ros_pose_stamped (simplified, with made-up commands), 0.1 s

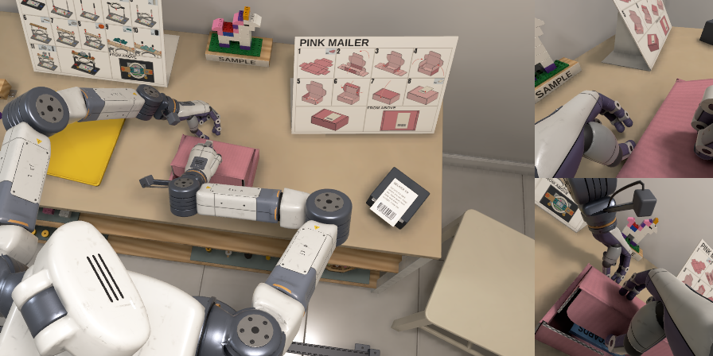R 492 22 108, 21 1 -98, 98 2 21, 62, tips 15 7 124, 24 83 125, 6 84 125, -10 40 66, -21 39 59. L 614 42 47, -28 -41 -87, -82 57 0, 19, tips 14 -30 124, 24 -64 126, 6 -64 125, -10 -40 66, -22 -40 60. Base. Camera 48 -254 1330, 34 8 -94, 23 -97 0
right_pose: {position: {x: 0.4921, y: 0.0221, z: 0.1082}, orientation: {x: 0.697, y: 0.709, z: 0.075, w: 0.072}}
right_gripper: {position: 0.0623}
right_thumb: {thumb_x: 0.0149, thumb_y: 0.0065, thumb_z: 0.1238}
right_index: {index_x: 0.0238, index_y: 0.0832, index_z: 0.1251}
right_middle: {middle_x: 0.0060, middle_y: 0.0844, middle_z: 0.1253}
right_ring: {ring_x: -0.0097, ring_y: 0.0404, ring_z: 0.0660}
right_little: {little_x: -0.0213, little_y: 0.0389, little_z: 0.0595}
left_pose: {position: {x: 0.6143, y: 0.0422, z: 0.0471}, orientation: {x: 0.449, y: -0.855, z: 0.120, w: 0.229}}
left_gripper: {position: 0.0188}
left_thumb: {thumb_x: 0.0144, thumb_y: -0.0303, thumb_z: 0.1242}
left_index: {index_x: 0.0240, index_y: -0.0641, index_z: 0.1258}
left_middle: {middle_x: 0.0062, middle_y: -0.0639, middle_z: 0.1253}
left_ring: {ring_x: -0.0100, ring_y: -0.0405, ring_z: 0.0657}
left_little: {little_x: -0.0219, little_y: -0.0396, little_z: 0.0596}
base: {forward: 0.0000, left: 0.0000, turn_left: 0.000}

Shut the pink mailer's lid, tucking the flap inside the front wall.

right_pose: {position: {x: 0.4866, y: 0.0217, z: 0.0983}, orientation: {x: 0.696, y: 0.708, z: 0.088, w: 0.085}}
right_gripper: {position: 0.0477}
right_thumb: {thumb_x: 0.0149, thumb_y: 0.0145, thumb_z: 0.1238}
right_index: {index_x: 0.0238, index_y: 0.0802, index_z: 0.1251}
right_middle: {middle_x: 0.0060, middle_y: 0.0814, middle_z: 0.1243}
right_ring: {ring_x: -0.0097, ring_y: 0.0405, ring_z: 0.0661}
right_little: {little_x: -0.0209, little_y: 0.0392, little_z: 0.0596}
left_pose: {position: {x: 0.6141, y: 0.0420, z: 0.0467}, orientation: {x: 0.450, y: -0.855, z: 0.120, w: 0.228}}
left_gripper: {position: 0.0210}
left_thumb: {thumb_x: 0.0161, thumb_y: -0.0280, thumb_z: 0.1245}
left_ring: {ring_x: -0.0101, ring_y: -0.0405, ring_z: 0.0655}
left_little: {little_x: -0.0217, little_y: -0.0396, little_z: 0.0596}
